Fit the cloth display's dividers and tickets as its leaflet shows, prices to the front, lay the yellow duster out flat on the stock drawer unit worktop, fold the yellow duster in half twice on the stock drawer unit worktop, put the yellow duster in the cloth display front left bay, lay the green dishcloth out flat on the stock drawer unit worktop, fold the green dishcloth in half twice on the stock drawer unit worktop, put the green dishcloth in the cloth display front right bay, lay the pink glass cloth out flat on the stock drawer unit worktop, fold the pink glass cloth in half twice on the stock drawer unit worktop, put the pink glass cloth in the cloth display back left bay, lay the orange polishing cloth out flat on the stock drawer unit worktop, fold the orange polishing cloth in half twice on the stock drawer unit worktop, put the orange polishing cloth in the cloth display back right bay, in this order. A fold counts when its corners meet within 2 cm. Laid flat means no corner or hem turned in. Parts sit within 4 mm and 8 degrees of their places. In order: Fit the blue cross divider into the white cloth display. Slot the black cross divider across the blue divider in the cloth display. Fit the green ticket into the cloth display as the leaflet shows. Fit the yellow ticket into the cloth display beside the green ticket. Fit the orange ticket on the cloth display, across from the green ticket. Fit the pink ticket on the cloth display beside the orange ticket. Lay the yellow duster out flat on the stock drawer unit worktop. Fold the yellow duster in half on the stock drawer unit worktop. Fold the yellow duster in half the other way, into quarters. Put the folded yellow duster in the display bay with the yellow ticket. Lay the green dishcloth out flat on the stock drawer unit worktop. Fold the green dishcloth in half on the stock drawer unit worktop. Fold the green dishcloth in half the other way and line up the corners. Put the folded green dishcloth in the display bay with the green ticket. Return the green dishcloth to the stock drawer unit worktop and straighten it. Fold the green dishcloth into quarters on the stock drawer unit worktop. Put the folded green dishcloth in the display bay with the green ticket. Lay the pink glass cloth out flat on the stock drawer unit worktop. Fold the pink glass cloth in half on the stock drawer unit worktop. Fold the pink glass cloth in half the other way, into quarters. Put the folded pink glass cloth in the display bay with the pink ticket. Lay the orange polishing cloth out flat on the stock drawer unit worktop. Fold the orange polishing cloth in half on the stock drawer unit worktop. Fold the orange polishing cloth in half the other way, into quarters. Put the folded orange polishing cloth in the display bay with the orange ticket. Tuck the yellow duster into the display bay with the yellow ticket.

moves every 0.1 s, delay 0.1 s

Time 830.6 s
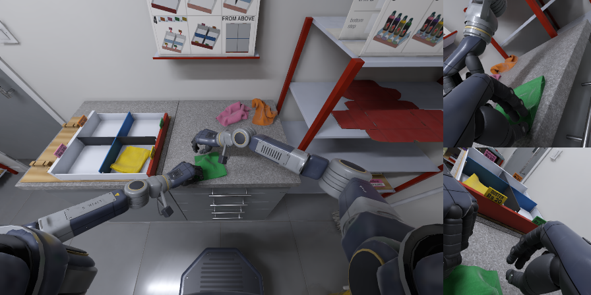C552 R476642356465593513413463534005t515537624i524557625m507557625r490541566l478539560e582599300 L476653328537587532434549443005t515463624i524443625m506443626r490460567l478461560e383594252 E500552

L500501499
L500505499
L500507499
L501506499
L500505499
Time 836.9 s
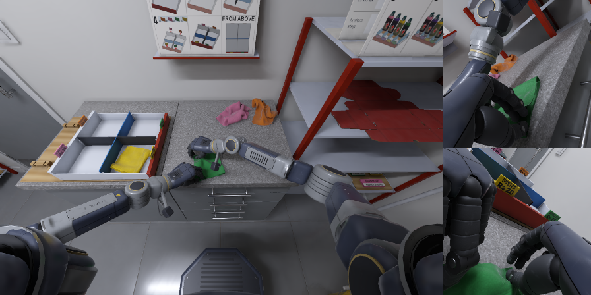C552 R469653357465593513413463534005t515536624i524557625m507557625r490541566l478539560e573605300 L476654328538587532434549443005t515463624i524443625m506443626r490460567l478461560e383595252 E500552

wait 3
L500504500
Lt500509502
hold
hold
Lt500508503
hold
Rt498499500
L500504500t500509502
Rt499499500
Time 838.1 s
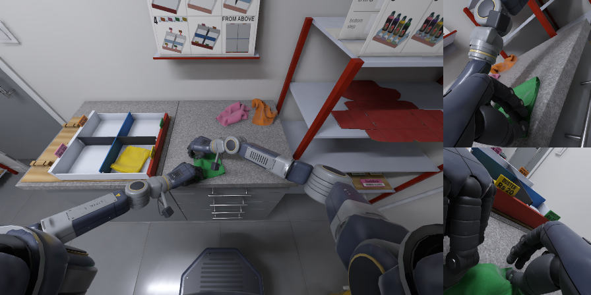C552 R469653357465593513413463534005t515537624i524557625m507557625r490541566l478539560e573605300 L476654328538587532434549443004t515462625i524443625m506443626r490460567l478461560e383595252 E500552

L500503500
Lt500510502
hold
L500504500t500510501
Lt500510501
L500503500
Rt499498501 Lt500511502
L500503500
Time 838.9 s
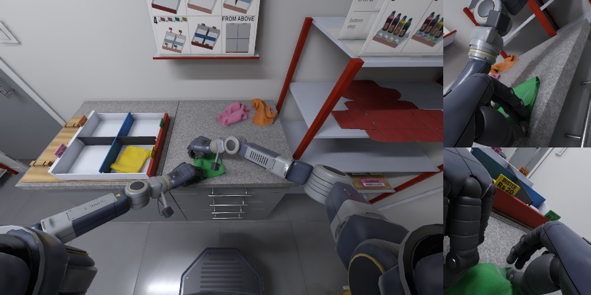C552 R469653357465593513413463534005t515537624i524557625m507557625r490541566l478539560e573605300 L476654328538587532434549443005t515463624i524443625m506443626r490460567l478461560e383595252 E500552

R501498499 L500501500
R501493499 L500496499
R502487499 L500490499t500509502
R502481498t500499500 L500483499501500500500
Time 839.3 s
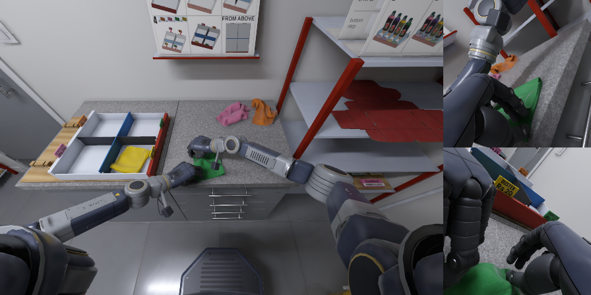C552 R470651356466593513413463534006t514535625i524557625m507557625r490541566l478539560e575604300 L476652328537587532434549443013t515471625i524443625m506443626r490460567l478461560e382593252 E500552

R507481496t501501499 L498482500t500497500
R514486494500501501500 L494487501499500501500t500493499
R519490494500502501500e518497494 L492491502498500502500t500493499i500499500m500499500
R521492493 L491492503498500503500
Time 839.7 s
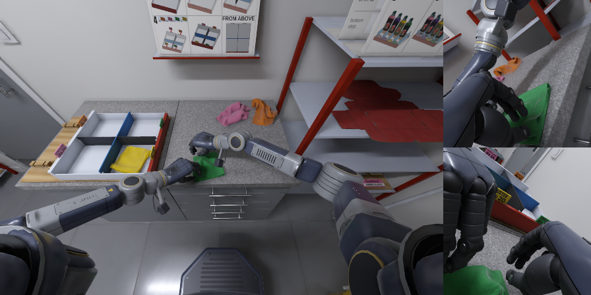C552 R475645355465593514414462535005t515536624i524557625m507557625r490541566l478539560e581602299 L473646329536588531433548443008t515466625i524443625m506443626r490460567l478461560e379585255 E500552

R521492493500501500500i500501500 L491493503i500499500
R520493493500501500500 L490493503499500502500i500499500
R519493491500502500500 L490493503498500502500
R517495488500502500500 L490494505498501502500
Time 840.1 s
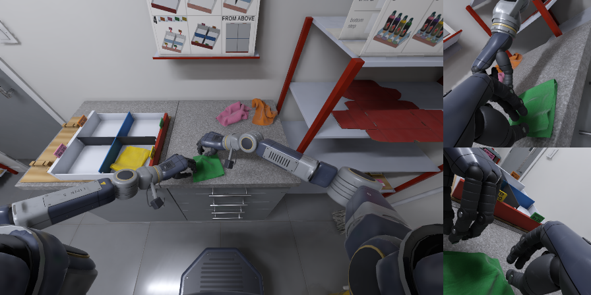C552 R483641352465593515415462537006t515537624i524557625m507557625r490541566l478539560e589602294 L468643331533590529432544442008t515465625i524442625m506442626r490460567l478461560e377577258 E500552

R517497486500502499500 L489495508498501503500
R517498485500503499500e516500486 L488496508498501503500
R517498484500503500500e516501484 L489496508499501502500
R517498484500502500500e515503483 L489496508499501502500
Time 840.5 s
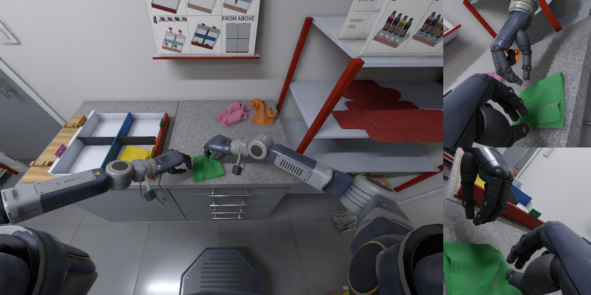C552 R491640346466593517417462540006t515537624i524558625m507557625r490541566l478539560e596603287 L463642334531592526429540442008t515465625i524442625m506442626r490460567l478461560e377570261 E500552

R515498485499502500500e512503484 L490496507499501502500
R511498489e508502488 L493497505499501501500
R506499494500501500500e504501494 L496499502499501501500
R502500497 L499499500
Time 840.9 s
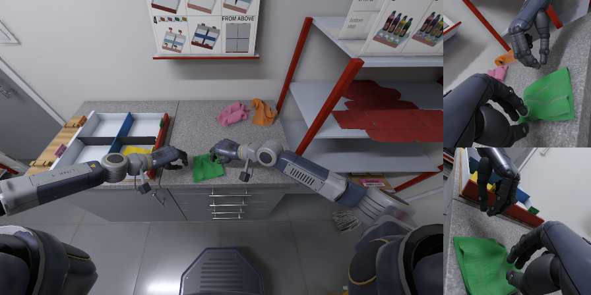C552 R496640342467593517418462542006t515537624i524558625m507557625r490541566l478539560e600604281 L460640337529593524428537442008t515465625i524442625m506442626r490460567l478461560e377566263 E500552

hold
hold
L500500499
R500500501500499501500 L502500501500498500500
R499501505501498502500 L504500505500495500500
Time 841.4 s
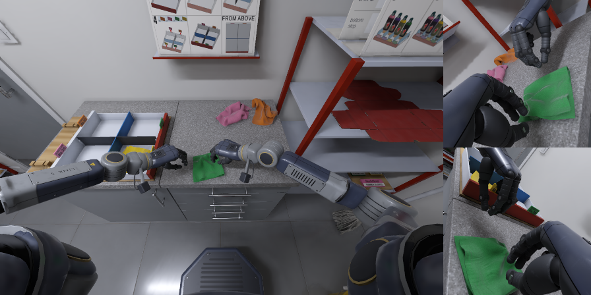C552 R496640342467593517418462542006t515537624i524558625m507557625r490541566l478539560e600604281 L460640337529593524428537442008t515465625i524442625m506442626r490460567l478461560e377565264 E500552

R498502510502498503500 L508501508500491500500
R496502514502497505500 L510501511499488501500
R495502515503496506500t500502500i500499500m500499500 L511501513499486501500
R496502516503496506500t501506498i499497499m500497499r500500498l501500498 L512500514500486501500
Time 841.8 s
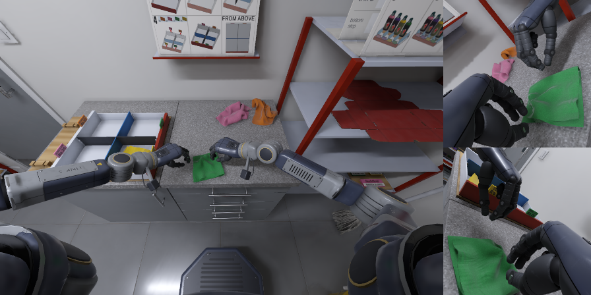C552 R494641346462591517418458539006t515537624i524558625m507557625r490541566l478539560e599604283 L462641341525593526435536433008t515465625i524442625m506442626r490460567l478461560e378565269 E500552

R496503516503496506500t500501500i500499500m500499500r500499500l501500500 L511501514500486501500
R495503516503496506500t500498501m500501501 L511501514499485501500e516498529
R495503515503496506500m500502501r500500501l500500501 L511501514499485501500e518498530
R495504514503496506500i500501500 L511502513500486501500e518502527
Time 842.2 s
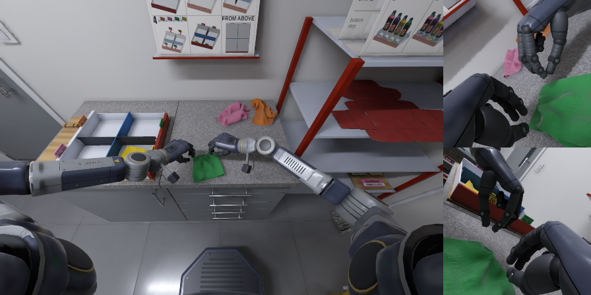C552 R491642354451585518420448531004t515538624i524556625m507556625r490540566l479539559e590612283 L467642348517594530453534419008t515465625i524442625m506442626r490460567l478461560e386564283 E500552

R496506511502497505500 L511504512500486501500
R498508508502498504500 L509505509499486501500
R500510505502498503500 L508507507498486501500
R500511504501498503500 L509507508499485501500
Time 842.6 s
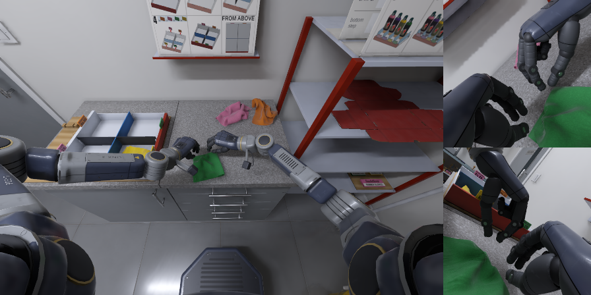C552 R489645359445581518423442526006t515537625i524557625m507557626r490540566l479539560e583615283 L471644353510595531471532410008t515465625i524442625m506442626r490460567l478461560e393568292 E500552

R499509504501499503500 L508506507499487500500
R499507503501499502500 L506505505499491500500e515508512
R500504501 L503503502500495501500
R500501500
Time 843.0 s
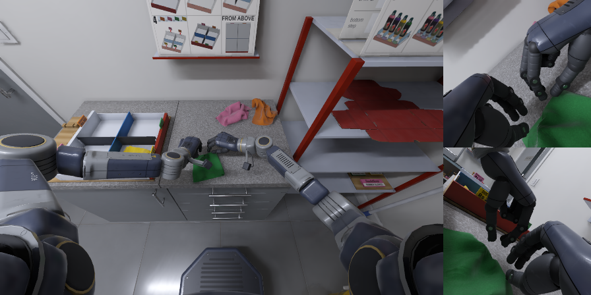C552 R489649361441579518425439524006t515537625i524557625m507557626r490540566l479539560e580617283 L473646356505595530486531406008t515465625i524442625m506442626r490460567l478461560e398572297 E500552

L501499499500499500500
hold
hold
R501502499 L500500499
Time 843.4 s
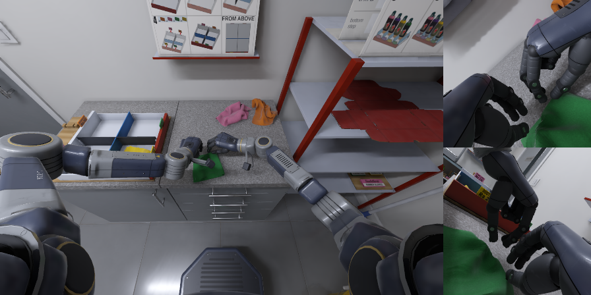C552 R489649361441579518425439524006t515537625i524557625m507557626r490540566l479539560e579617284 L474647357503595530488531406008t515465625i524442625m506442626r490460567l478461560e400573298 E500552

R501508498
R500511498
R500510498
R500507499
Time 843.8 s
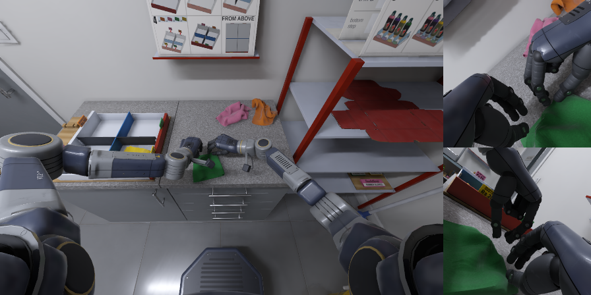C552 R489653361441579518425439524005t515537624i524557625m507557626r490540566l479539560e578618283 L474647357503595530488531406008t515465625i524442625m506442626r490460567l478461560e400573298 E500552

R500506499
Rt500496501
Rt499494501
Rt499492502
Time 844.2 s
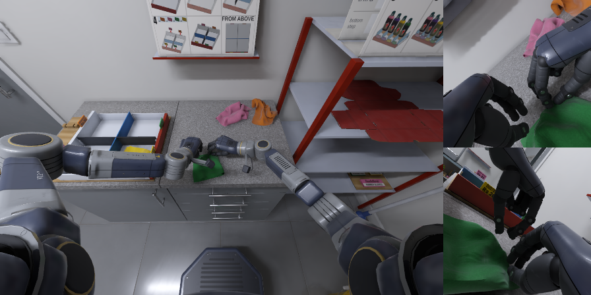C552 R489654361441579518425438524001t515541623i524557625m507557626r490540566l479539560e577618283 L474647357503595530488531406008t515465625i524442625m506442626r490460567l478461560e400573298 E500552

Rt499491502
Rt499490503
Rt499490503
Rt499489503
Rt499489503 L500500499
Rt499488503 L500502499
Rt499487503 L499505498
L499507498
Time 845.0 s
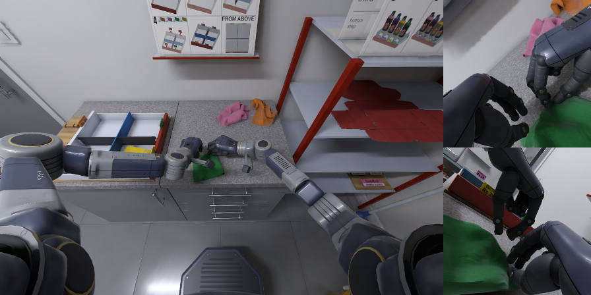C552 R489654361441579518425438523002t515540624i524557625m507557626r490540566l479539560e577618283 L474648357503595530488531406008t515465625i524442625m506442626r490460567l478461560e400574298 E500552

Rt499486503 L498508498
L498508498
Rt499485503 L499507498
L500505498
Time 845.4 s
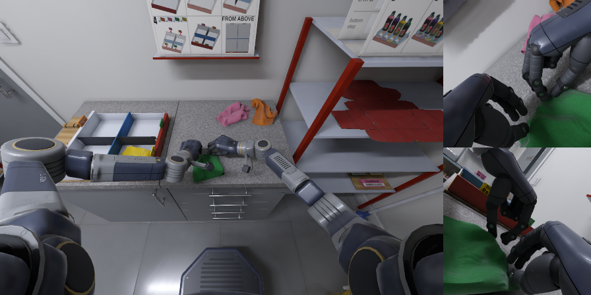C552 R489654361441579518425438523003t515539624i524557625m507557626r490540566l479539560e577618283 L473651356503595530488531406008t515465625i524442625m506442626r490460567l478461560e399577297 E500552

Rt499484502
L500501499
R500504499t499484503
Rt499484503
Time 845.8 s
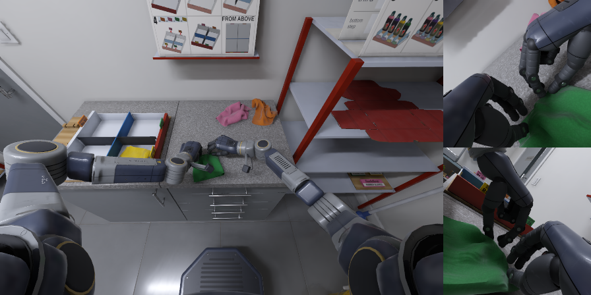C552 R489654361441579518425438523004t515538623i524557625m507557626r490540566l479539560e577618283 L473653356503595530488531406008t515465625i524442625m506442626r490460567l478461560e399577296 E500552

R501504498
R501504498t500484503
hold
R501504499t500484503
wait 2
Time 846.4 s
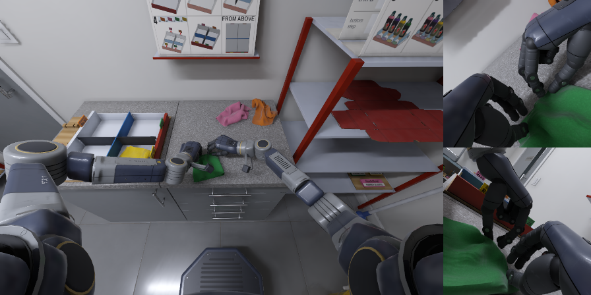C552 R489653361441579518425438523006t515537624i524557625m507557626r490540566l479539560e577618283 L473653356503595530488531406008t515465625i524442625m506442626r490460567l478461560e399577296 E500552

L501500499
L501501499
hold
R501504498t499484503 L500501500
hold
L498501500
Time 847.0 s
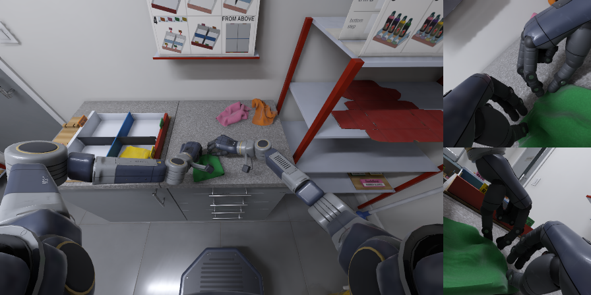C552 R489653361441579518425438523006t515536624i524557625m507557626r490540566l479539560e577618283 L473653356503595530488531406007t515464625i524442625m506442626r490460567l478461560e400578296 E500552

L496501500
R501504499 L496500500
L496500500
L495500500
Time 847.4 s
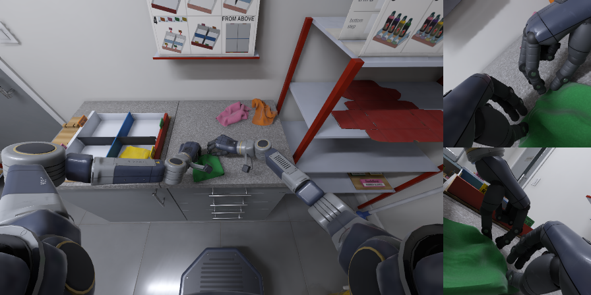C552 R489653361441579518425438523007t515536625i524557625m507557626r490540566l479539560e578618283 L471653356503595530488531406007t515464625i524442625m506442626r490460567l478461560e398578295 E500552

Rt500486502 L495500501
L496501501
L496501500t499501499
Rt500487502
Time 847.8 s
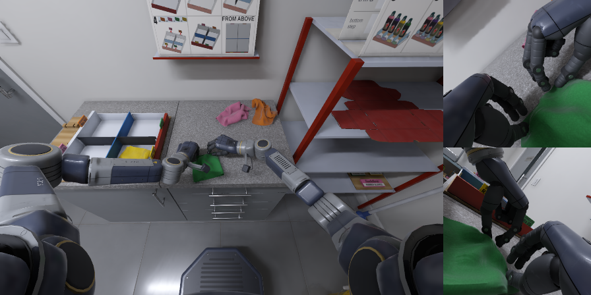C552 R489653361441579518425438523007t515536624i524557625m507557626r490540566l479539560e577618283 L469654356503595530488531406006t516463624i524442625m506442626r490460567l478461560e397577294 E500552

L499500500
hold
Rt500488503 Lt499501501
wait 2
R502498498t500488502 L500494499500501500500
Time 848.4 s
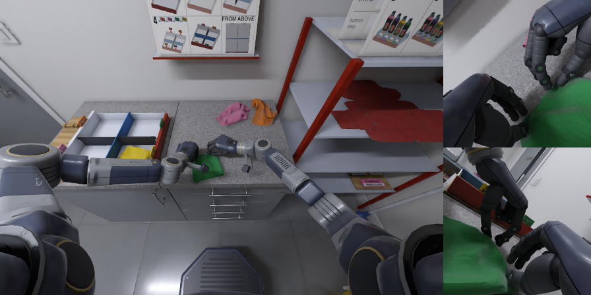C552 R489653361441579518425438523006t515536625i524557625m507557626r490540566l479539560e577618283 L469654356503595530488531406007t515464624i524442625m506442626r490460567l478461560e397577294 E500552

R502492498500500498500 L500488499500503500500t499501501
R502487496499501497500t500490501 L500484497501506499500t499501500
R503483494499502497500t500495500 L499482494501509499500t500499500
R505484491499503497500t500505499 L496484490502512499500e486480489
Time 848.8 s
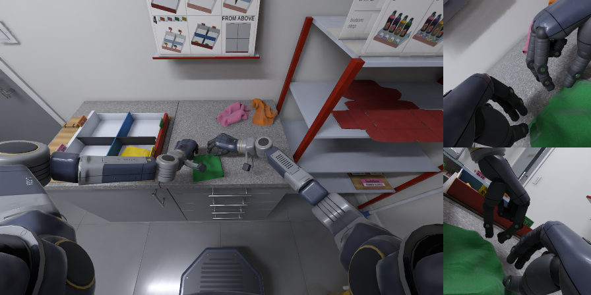C552 R490648360444581518423441525017t515525626i524557625m507557626r490540566l479539560e581617282 L468647355507595531480531407008t514465625i524442625m506442626r490460567l478461560e393571291 E500552

R505487488499504496500t500510498 L495488487502514499500e484483485
R505490487498504495500t500510498e519491498 L495491486502515499500
R506490487498504495500e519488499 L495491486502516499500
R507491487498504496500e518488498 L495492485502516499500
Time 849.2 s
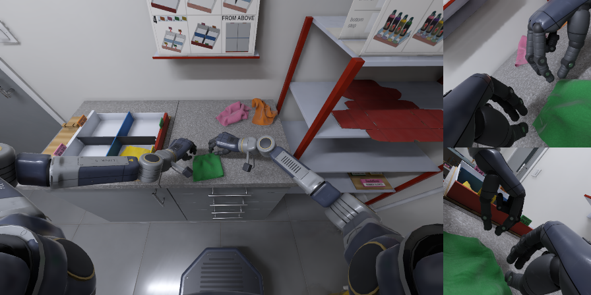C552 R492643355451585520421447531007t515535624i524557625m507557626r490540566l479539560e589613281 L466643350515594531461535415007t514464625i524442625m506442626r490460567l478461560e386565283 E500552

R506493485498504496500 L496494483502516499500i500501500
R506496482498504495500 L496497479502516499500
R507499479498505496500 L495500476502515498500
R507501478498505496500 L495503475502515498500
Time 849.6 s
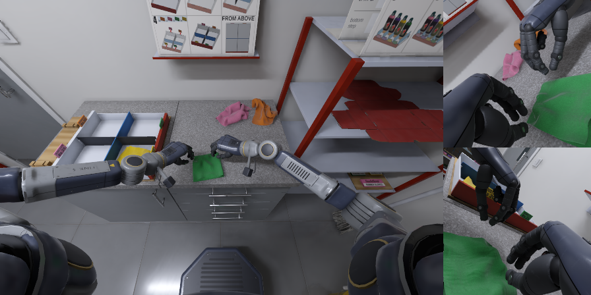C552 R495642348458588520420453538006t515536624i524557625m507557626r490540566l479539560e597609279 L465641341524593530442538428007t514464625i524443625m506442626r490460567l478461560e379567270 E500552

R506501479498505496500 L495503476502515498500
R505501483498504497500 L496502481501512499500
R503500488 L498501487500508499500
R502500494499501499500e502499498 L500501493500505499500
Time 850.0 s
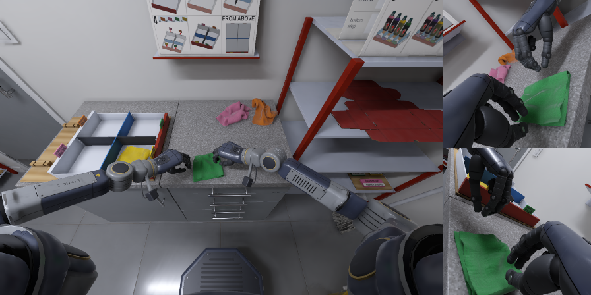C552 R498642341463591521421458544006t515536624i524557625m507557626r490540566l479539560e600609274 L463642333531591527431541440007t514464625i524443625m506442626r490460567l478461560e377572259 E500552

Re501498502
hold
hold
hold
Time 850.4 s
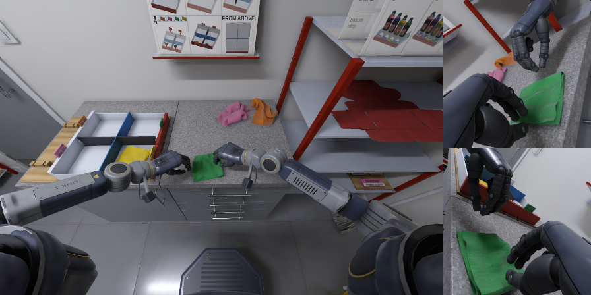C552 R498643341464591520421458545006t515536624i524557625m507557626r490540566l479539560e601609274 L463643333532591526430541441007t514464625i524443625m506442626r490460567l478461560e376573258 E500552

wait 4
L503500498
L506502497
L509504495
L511505494
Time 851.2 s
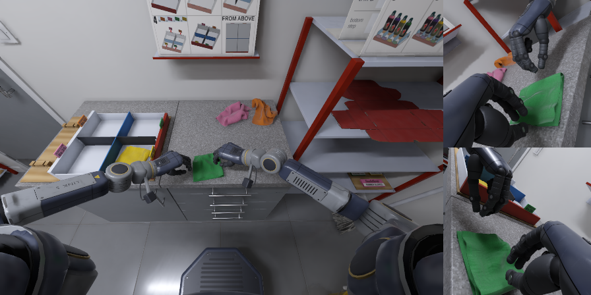C552 R498642341464591520421458545006t515536624i524557625m507557626r490540566l479539560e601609274 L465643332531591526430541441007t514464625i524443625m506442626r490460567l478461560e377574260 E500552

R500499498 L512505493
L512506493
L511507495
L510508496
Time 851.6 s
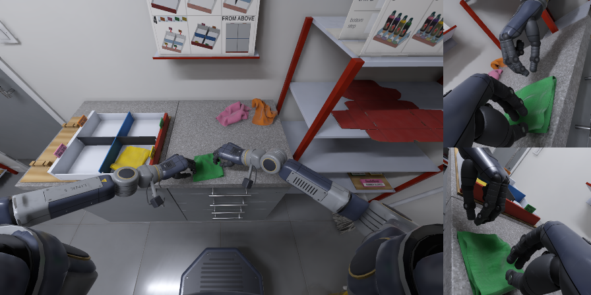C552 R498642340464591520421458545006t515536624i524557625m507557626r490540566l479539560e601609274 L469646330532591526430541441007t514464625i524443625m506442626r490460567l478461560e378576261 E500552

L508506497
L505504498
hold
hold
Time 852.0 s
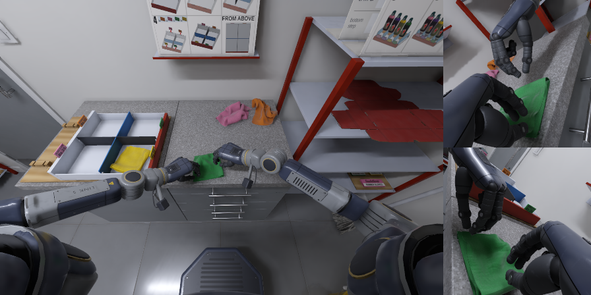C552 R498642340464591520421458545006t515536624i524557625m507557626r490540566l479539560e601609274 L473649329531591526430541441007t514464625i524443625m506442626r490460567l478461560e379580263 E500552

hold
L501502499
L502504499
L503504499
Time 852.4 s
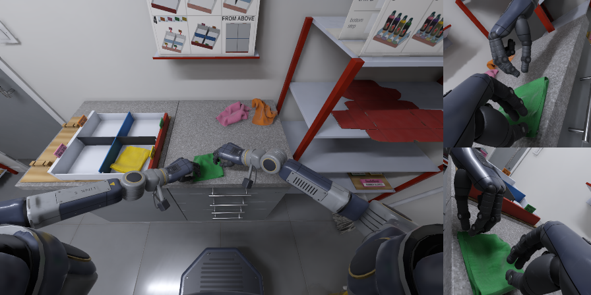C552 R498642340464591520421458545006t515536624i524557625m507557626r490540566l479539560e601609274 L473650329531591526430541441007t514464625i524443625m506442626r490460567l478461560e379581263 E500552

L504503498
L504503498
L503503499
L502502499
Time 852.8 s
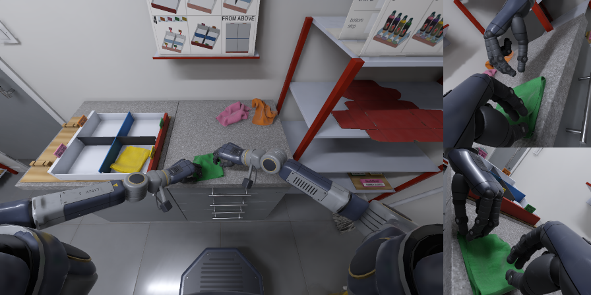C552 R498642340464591520421458545006t515536624i524557625m507557626r490540566l479539560e601609274 L475651329532591526430541441007t514464625i524443625m506442626r490460567l478461560e380582263 E500552

hold
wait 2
L500501499
L501503498
L501505497
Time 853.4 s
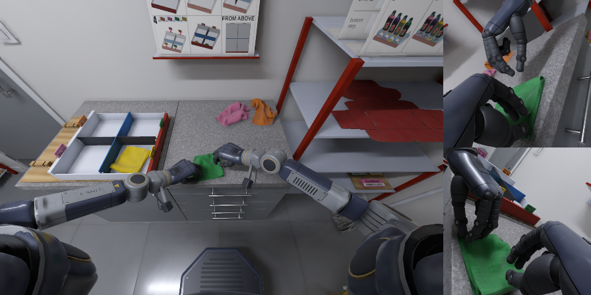C552 R498642340464591520421458545006t515536624i524557625m507557626r490540566l479539560e601609274 L475652329531591526430541441007t514464625i524443625m506442626r490460567l478461560e380583263 E500552

L500504498
L500503499
L501504499t501501500
L501504499
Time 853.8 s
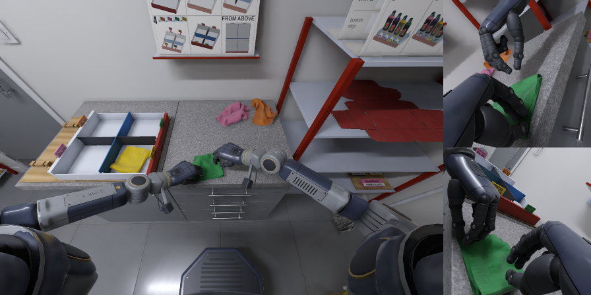C552 R498642341464591520421458545006t515536624i524557625m507557626r490540566l479539560e601609274 L475654328532591526430541441005t515462624i524443625m506442626r490460567l478461560e381585262 E500552

hold
Lt501505501
hold
Lt501507502
hold
Lt501508502
hold
L500503499t501509503
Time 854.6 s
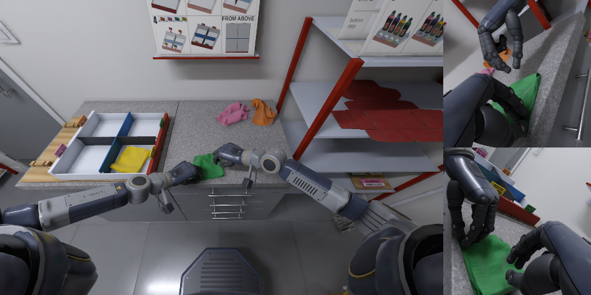C552 R498642341464591520421458545006t515536624i524557625m507557626r490540566l479539560e601609274 L475654328531591526430541441004t515461623i524443625m506442626r490460567l478461560e381585262 E500552

hold
Lt501510503
hold
Lt501512503
hold
Lt501513503
hold
Lt501514502
hold
Lt501514502
